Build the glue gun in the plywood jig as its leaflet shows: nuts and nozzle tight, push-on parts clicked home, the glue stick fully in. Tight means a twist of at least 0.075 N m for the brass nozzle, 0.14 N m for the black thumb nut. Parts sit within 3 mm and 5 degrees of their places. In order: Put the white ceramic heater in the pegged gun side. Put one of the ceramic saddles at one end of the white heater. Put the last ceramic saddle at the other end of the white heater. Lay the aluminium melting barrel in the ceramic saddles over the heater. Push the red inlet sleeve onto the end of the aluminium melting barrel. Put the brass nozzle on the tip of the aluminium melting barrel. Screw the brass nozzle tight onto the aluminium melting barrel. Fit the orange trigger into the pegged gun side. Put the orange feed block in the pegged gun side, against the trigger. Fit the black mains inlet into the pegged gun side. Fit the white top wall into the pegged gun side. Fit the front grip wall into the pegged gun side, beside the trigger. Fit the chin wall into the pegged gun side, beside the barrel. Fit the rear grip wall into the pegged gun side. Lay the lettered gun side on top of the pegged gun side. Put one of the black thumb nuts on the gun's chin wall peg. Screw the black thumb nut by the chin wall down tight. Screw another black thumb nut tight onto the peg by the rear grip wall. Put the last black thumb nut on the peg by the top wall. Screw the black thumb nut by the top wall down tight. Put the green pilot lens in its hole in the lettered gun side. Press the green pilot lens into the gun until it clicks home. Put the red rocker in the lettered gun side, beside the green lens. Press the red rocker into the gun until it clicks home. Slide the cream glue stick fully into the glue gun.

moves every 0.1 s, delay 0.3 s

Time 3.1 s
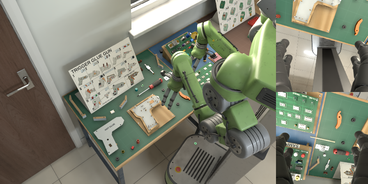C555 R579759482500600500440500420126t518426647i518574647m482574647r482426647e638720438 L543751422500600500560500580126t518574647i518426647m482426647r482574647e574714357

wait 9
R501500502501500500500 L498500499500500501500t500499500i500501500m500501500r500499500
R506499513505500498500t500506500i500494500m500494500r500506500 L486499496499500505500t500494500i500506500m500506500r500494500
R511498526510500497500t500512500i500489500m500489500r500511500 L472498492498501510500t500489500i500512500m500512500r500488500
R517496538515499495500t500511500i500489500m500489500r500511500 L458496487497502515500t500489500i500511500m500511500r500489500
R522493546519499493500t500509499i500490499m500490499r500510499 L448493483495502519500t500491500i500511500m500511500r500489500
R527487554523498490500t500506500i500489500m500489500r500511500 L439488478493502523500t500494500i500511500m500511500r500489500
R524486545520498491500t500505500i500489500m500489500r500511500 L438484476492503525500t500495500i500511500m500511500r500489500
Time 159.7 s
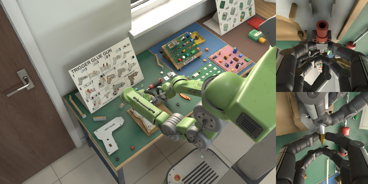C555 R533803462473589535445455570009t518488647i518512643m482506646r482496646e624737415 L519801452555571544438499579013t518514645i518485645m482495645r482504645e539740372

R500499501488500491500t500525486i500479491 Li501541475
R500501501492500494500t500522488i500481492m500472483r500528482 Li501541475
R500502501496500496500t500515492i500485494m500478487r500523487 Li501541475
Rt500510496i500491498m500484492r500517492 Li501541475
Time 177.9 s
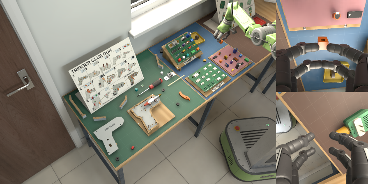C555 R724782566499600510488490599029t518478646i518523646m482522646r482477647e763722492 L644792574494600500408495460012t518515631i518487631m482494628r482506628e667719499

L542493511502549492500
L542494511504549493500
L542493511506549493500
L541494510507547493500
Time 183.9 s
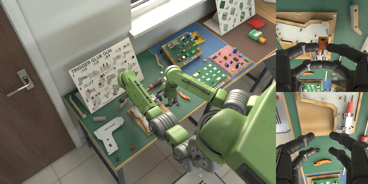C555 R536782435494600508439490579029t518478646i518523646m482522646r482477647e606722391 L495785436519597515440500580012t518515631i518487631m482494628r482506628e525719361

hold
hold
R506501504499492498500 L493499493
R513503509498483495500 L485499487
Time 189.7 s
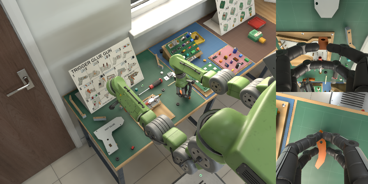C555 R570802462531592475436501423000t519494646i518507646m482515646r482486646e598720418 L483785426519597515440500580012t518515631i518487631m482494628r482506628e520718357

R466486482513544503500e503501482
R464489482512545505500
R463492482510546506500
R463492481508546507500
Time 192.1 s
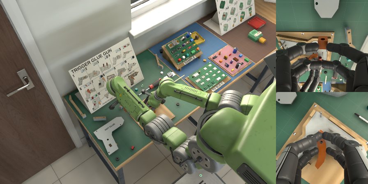C555 R509797433461591510525500597000t519494646i518508646m482515646r482486646e601724392 L483785426519597515440500580012t519515631i518487632m482494628r482506628e520717357

Ri500497499
R501499500
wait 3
R501500500
R501500501500499501500
R501501501
R501502500500499501500
R501503500t500503499i500496498
R501504500
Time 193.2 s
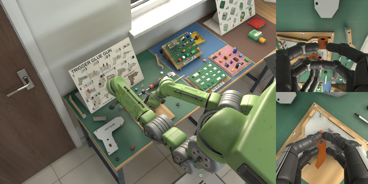C555 R509797434460591510524500597000t519495646i518508646m482515646r482486646e601725392 L483785426519597515440500580012t519515631i518487632m482494628r482506628e520717357

R501504500
R501505499t500502499
R501505499
R501504500
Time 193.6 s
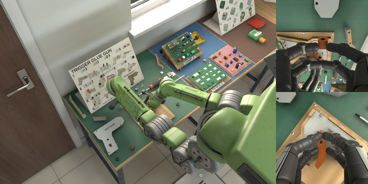C555 R509799434460591510523500597000t519495646i518508646m482515646r482486646e601725392 L483785426519597515440500580012t519515631i518487632m482494628r482506628e520717357

R501504500
R501505500i500497499
R501504499
Rm500496499 Li501509494
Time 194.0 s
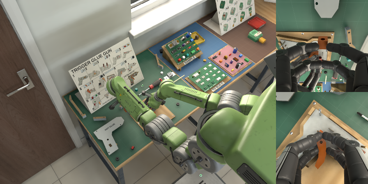C555 R509801434460591510523500597000t519495646i518508646m482515646r482486646e601726393 L483785426519597515440500580012t519515631i518487632m482494628r482506628e520717357

hold
hold
R501500500t500500499i500498499m500497499
R501499500t500494500i500504500m500501500r500499499 Li501509495
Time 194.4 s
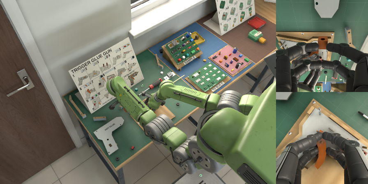C555 R509802434460591510523500597000t519495646i518508646m482515646r482486646e600726393 L483785426519597515440500580012t519515631i518487632m482494628r482506628e520717357

Rt500487500i500511500m500504500r500495500 Li501509495
Rt500486501i500513501m500506501r500494501 Li501509495r500497499
Rm500506501r500495501 Li501509495
Rm500506501r500497500 Li501509495
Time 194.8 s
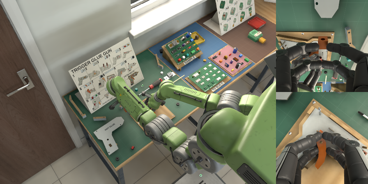C555 R509802434460591510523500597003t519491646i518509646m482516646r482485646e600726393 L483785426519597515440500580012t519515631i518487631m482494628r482506628e520717357

Rt500499500m500506501 Li502509495
Li502509495
Li502509495
R502498500m500505501 Li502509495
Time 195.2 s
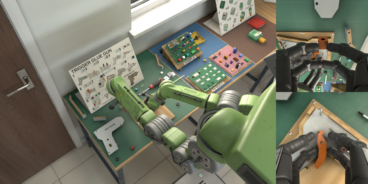C555 R509802434460591510523500597025t519479647i518520647m482519646r482479647e600726393 L483785426519597515440500580012t519515631i518487631m482494628r482506628e520717357

R502488500 Li502509495
R504478500t500497500i500503500m500507500r500498500 Li502509495r500498499
R511471502t500492500i500508500m500508500r500492500 Li502509495
R522471504t500487500i500513500m500511500r500487500 L503499500i502509495
R536478507t500484500i500517500m500514500r500483500e526503493 L510500505i502509495
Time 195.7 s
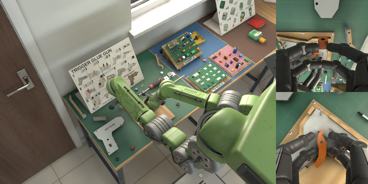C555 R509799434460591510523500597026t519479647i518521647m482524647r482479647e602725392 L483785426519597515440500580012t519515631i518487631m482494628r482506628e520717357

R547489510t500483500i500518500m500516500r500482500 L518502511i502509495
R550500511t500483500i500518500m500517500r500482500 L526504516i502509495
R547509511t500483500i500518500m500518500r500482500 L531505519500499500500i502509495
R536520508t500483500i500518500m500518500r500482500 L534507521i502509495
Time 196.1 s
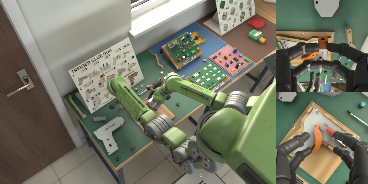C555 R520789437459591510523500597058t519463647i518536647m482537647r482464647e613725388 L486785428519597515439500580012t519515631i518487631m482494628r482506628e522718358

R523526504t500486499i500515499m500515499r500485499 L534509522501499500500i502509495
R510527501 L531513520i502509495
R503523500t500496500r500496500 L525515515i502509495
R501513500i500502500r500498500 L516517509i502509495
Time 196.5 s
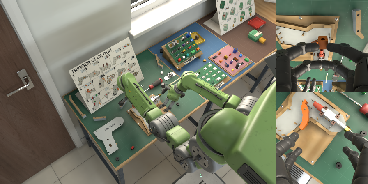C555 R537794441459591510523500597103t519440647i518559647m482559648r482441647e621728385 L499788436519597515439500579012t519515631i518487631m482494628r482506628e527719362

R501504499 L507517504i502509495
L502511500i502509495
Li502509495
Li503509495
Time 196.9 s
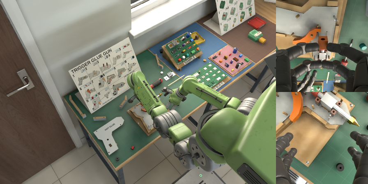C555 R538802441460591510523500597115t519434647i518565646m482565647r482435647e621730385 L507795442519597515439500579012t519515631i518487631m482494628r482506628e529720365

Li503509495
Li503509495
Li503509495
Li503509495
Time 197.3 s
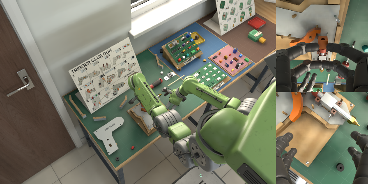C555 R538802441460591510523500597116t519434647i518566647m482565647r482435647e621730385 L507797442519597515439500579012t519515631i518487631m482494628r482506628e529720365

R500500499 L501499499i503509495
Li503509495
R500499499 Li503509495
Li503509495
Li503509495
L501500499499500501500i503509495
L501500500496500502500i503509495
L501501500495500502500i503509495
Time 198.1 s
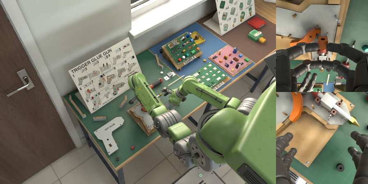C555 R538802441460591510523500597116t519434647i518566647m482565647r482435647e621730385 L507797442519597516438499579012t519515631i518487631m482494628r482506628e529720365

L502501501495501502500i503509495
L502503500495501503500i503509495
L502501501495501503500i503509495
L501502500494500501500i503509495
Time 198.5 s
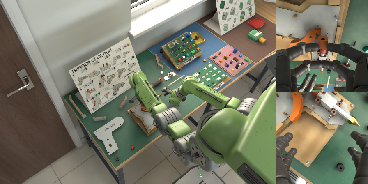C555 R538802441460591510523500597116t519434647i518566647m482565647r482435647e621730385 L507797442517598511438502579012t519515631i518487631m482494628r482506628e529718367

L500503500494500499500i503509495
L499505501495500497500i503509495
L499505501495500496500t499495497i504509495
L500503500496500496500i504509495
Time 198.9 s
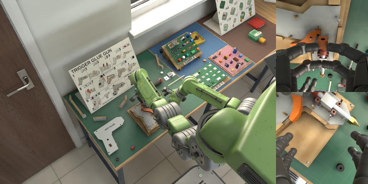C555 R538802441460591510523500597116t519434647i518566647m482565647r482435647e621730385 L508799443515599503439506579012t519515631i518487631m482494628r482506628e529715373

L500502498i504509495
L500502498500500500500i504509495
L500501498501500502500i504509495e502510496
L500500500503500503500i504509495e507521487
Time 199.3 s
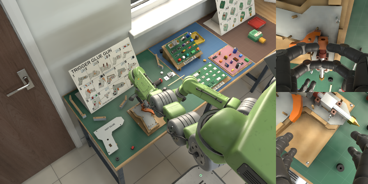C555 R538802441460591510523500597116t519434647i518566647m482565647r482435647e621730385 L508801443520598495440516578012t518515631i518487631m482494628r482506628e523705383

L501501498506500504500i504509495
L502501497508500506500i503509496
L503502495508500506500i503508496
L503503496506500505500t501494496i503509495r500497498
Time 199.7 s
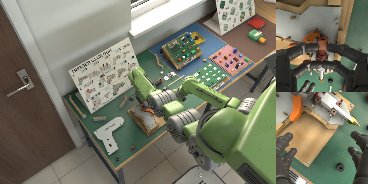C555 R538802441459591510523500597116t519434647i518566647m482565647r482435647e621729385 L507802443518598498440513579012t518515631i518487631m482494628r482506628e526713378

Re499501501 L502503497i503509495m500503498e504504493
Li503509495
Lt500493497i503510495m500504498r500496498
Lt500493496i503511494
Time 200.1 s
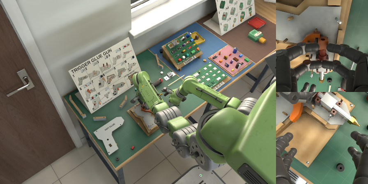C555 R538802441460591510523500597116t519434647i518566647m482565647r482435647e621729385 L508803443510599507439500579012t518515631i518487631m482494628r482506628e531722369

Li503512494m500505497r500495497
Li503512493
R505497501499500497500t500507500i500494500m500494500r500506500 Lt500497498i502506497m500502498r500498498
R513491503498500492500t500512500i500489500m500489500r500511500 L500500498t499500500i500501500m500500501r500500501
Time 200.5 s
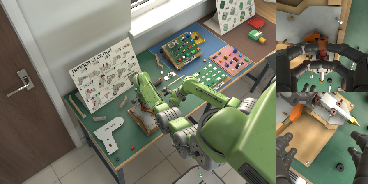C555 R538802441460591510523500597116t519434647i518566647m482565647r482435647e621729385 L508803443510599507439500579012t519515630i518487631m482494628r482506628e531721369

R520485506497500488500t500512500i500488500m500488500r500512500 Lt500501500i500499500m500499500r500501500
R526481508496500484500i500488500m500488500r500512500 Lt500502500i500498500m500498500r500502500
R529480509496500482500t500504500i500488500m500488500r500512500 L501499499t500503500i500497500m500498499r500502499
R529481509496500482500t500504500i500488500m500488500r500512500 Lt500503500i500496500m500497500r500503500
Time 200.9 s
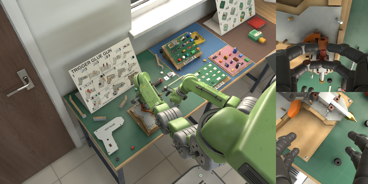C555 R543799442468595507523500597095t519445647i518556647m482556647r482444647e620727387 L508803443510599507439500579012t518515630i518487631m482493628r482507629e531722369

R526483507496500484500t500506500i500488500m500488500r500512500 L499493497t500503500i500496500m500492501r500508501
R521485506497500486500t500508500i500488500m500488500r500512500 L496483493t500501500m500492502r500508502
R514489504498500490500t500509500i500488500m500488500r500512500 L490478485i500499500
R507494501t500509500i500488500m500488500r500512500 L482481473m500496502r500504502
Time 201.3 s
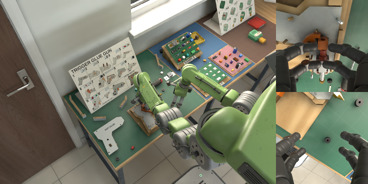C555 R555792446491600502523500597074t519451647i518541647m482541647r482459647e616722391 L508802442510599507439500579020t518519630i518483631m482489628r482511628e531722368

Rt500510500i500488500m500488500r500512500 L474487462t500499500m500498501r500502501
Rt500512500i500495500m500495500r500505500 L467491454
Rt500512500i500495500m500495500r500505500 L466494453499495499500
Rt500506500i500498500m500498500r500502500 L468496458498485498500
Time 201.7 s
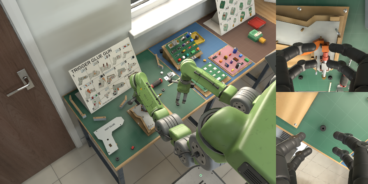C555 R559789447500600500523500597048t519463647i518527647m482527647r482473647e615720393 L501795433510599508439500579021t518519630i518481631m482483630r482517630e531726359

Rt500504499i500490498m500490498r500510498 L472497465496473498500
Rt500503500i500498500m500499500r500501500 L476498472495462497500
Rt500504499i500497499m500497499r500503499 L480498476495455497500
Rt500510498i500490497m500490497r500510497 L481498477494452497500
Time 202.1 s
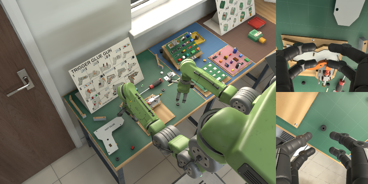C555 R559789447500600500523500597031t519474647i518521646m482521646r482479646e614720393 L487793415510599508424502565021t518518630i518481631m482482630r482518630e528728349

Rt500501500i500501500m500501500r500499500 L481498477494452497500
Rt500499501i500505502m500505502r500495502 L480498478495452497500
Ri500507502m500507502r500493502 L480498479495453497500
L480498479495453497500
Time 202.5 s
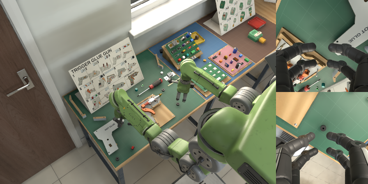C555 R559789447500600500523500597017t519481645i518514645m482514644r482486645e614720393 L480792407510599507401509512021t518518630i518481631m482482630r482518630e526728346

L479498479495452497500
L480499479495452497500
L480499479495452497500
L480498479495452497500
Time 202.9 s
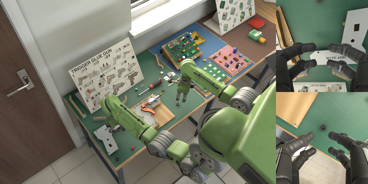C555 R559789447500600500523500597027t519478647i518521647m482521647r482479647e614720393 L470792397510599507422512438021t518518630i518481631m482482630r482518630e523725342

L480497479495452498500
L480498479495453498500
L480498479495453498500
L480498479496452497500
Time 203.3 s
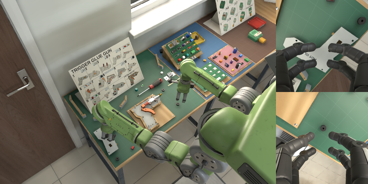C555 R559789447500600500523500597027t519478647i518521647m482521647r482479647e614720393 L461791388509599507481508402021t518518630i518481631m482482630r482518630e519722340

L480498479496452498500
L480498478495452498500
L480498479495452498500
L480498479496452498500
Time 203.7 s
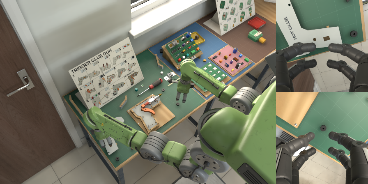C555 R559789447500600500523500597027t519478647i518521647m482521647r482479647e614720393 L452791379509599507548502412021t518518630i518481631m482482630r482518630e514718338

L480498479496453498500
L480498479496453498500
L481498480496453498500
L481498480496455498500e485495495
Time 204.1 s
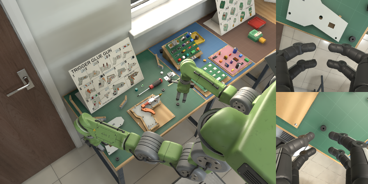C555 R559789447500600500523500597027t519478647i518521647m482521647r482479647e614720393 L443791371508599506593494464021t518518630i518481631m482482630r482518630e508714336

L483498482497459498500e486497495
L485497484497464499500e488497496
L488497487497470499500
L491498489498476499500
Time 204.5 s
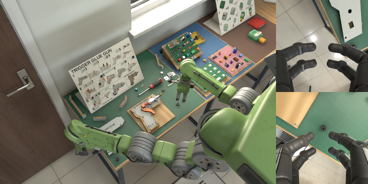C555 R559789447500600500523500597027t519478647i518521647m482521647r482479647e614720393 L436791363508599506597491521021t518518630i518481631m482482630r482518630e503711334

L495498493499484500500
L499499497499492500500
L501499499
hold
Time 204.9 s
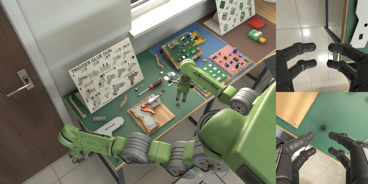C555 R559789447500600500523500597027t519478647i518521647m482521647r482479647e614721393 L430790358508600506580490560021t518518630i518481631m482482630r482518630e498709332

hold
hold
Le503508500
R502500500 L502498500
hold
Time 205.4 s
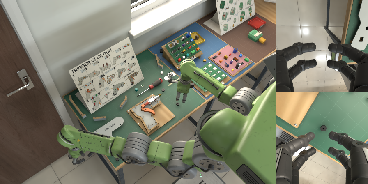C555 R559789447500600500523500597027t519478647i518521647m482521647r482479647e614721393 L430790358508600506578490561021t518518630i518481631m482482630r482518630e497708333

hold
hold
B502500500
B507499500
R501500500 B515497501
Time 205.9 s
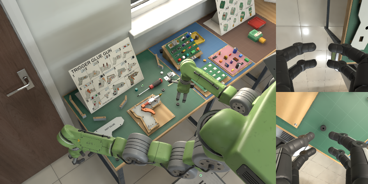C555 R559789447500600500523500597027t519478647i518521647m482521647r482479647e614721393 L430790358508600506578490561021t518518630i518481631m482482630r482518630e498710333

B523496501
B530494501
B537493501
B543492501
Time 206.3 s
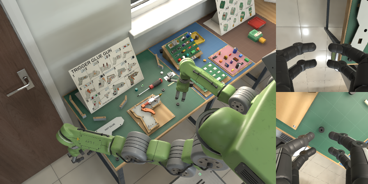C555 R557789451500600501523499597027t519478647i518521647m482521647r482479647e612721398 L428790362508600506578490561021t518518630i518481631m482482630r482518630e495709337

B548492501
B552491502
B555490502
B557489502
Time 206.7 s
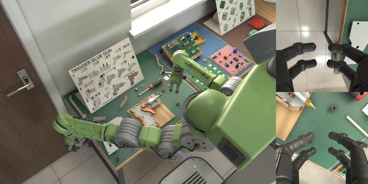C555 R548789467500600500523500597027t519478647i518521647m482521647r482479647e603721414 L420790378508600506578490562021t518518630i518481631m482482630r482518630e487709353

B558489501
B557489502
B555490502
B553491502
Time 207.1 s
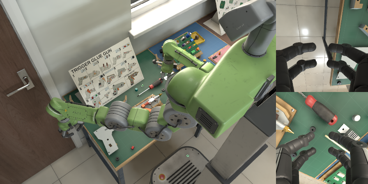C555 R536789488500600500522500598027t519478647i518521647m482521647r482479647e592721435 L408790398508600506578490562021t518518630i518481631m482482630r482518630e476710373

B549491501
B544492501
B538493501
B532494501
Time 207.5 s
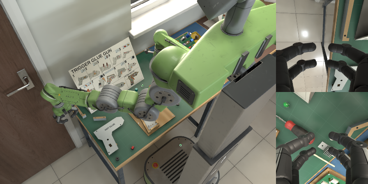C555 R525789508500600500522500598027t519478647i518521647m482521647r482479647e581721455 L397790417508600506577490563021t518518630i518481631m482482630r482518630e465710393

B524495501
B517497501
B509499500
hold
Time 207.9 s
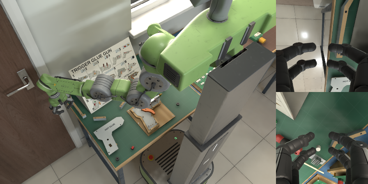C555 R518789521500600500521500598027t519478647i518521647m482521647r482479647e575721467 L391790429508600505577491563021t518518630i518481631m482482630r482518630e459710405

hold
hold
hold
hold
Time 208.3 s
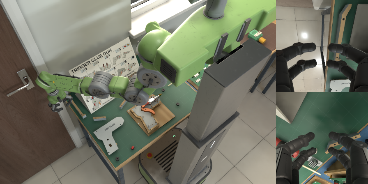C555 R517789522500600500521500598027t519478647i518521647m482521647r482479647e574721469 L390790431508600506577490563021t518518630i518481631m482482630r482518630e458710407

hold
hold
hold
R502499500500498500500
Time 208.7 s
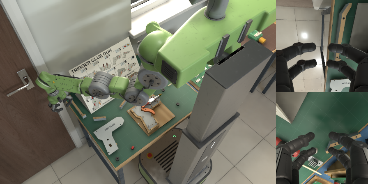C555 R517789522500600500521500598027t519478647i518521647m482521647r482479647e573721469 L390790431508600506577490563021t518518630i518481631m482482630r482518630e458710407

R501501502501490500500
R501504505502481501500
R500505508502475501500
R500505509503472500500
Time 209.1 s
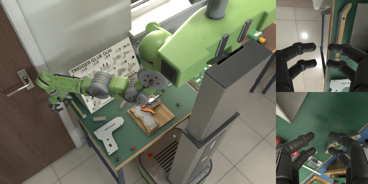C555 R517789523500600500519500598027t519478647i518521647m482521647r482479647e573721469 L390790431508600506577490563021t518518630i518481631m482482630r482518630e458710407

R500504508503471500500
R501505507503471500500
R501505508503471500500
R501505508504471500500
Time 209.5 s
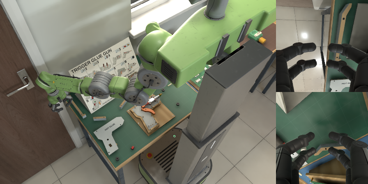C555 R517792526499600504477496597027t519478647i518521647m482521647r482479647e573723470 L390790431508600506577490563021t518518630i518481631m482482630r482518630e458710407

R501505508504471499500
R500505509503471499500
R500505509503471498500
R501505508504471498500
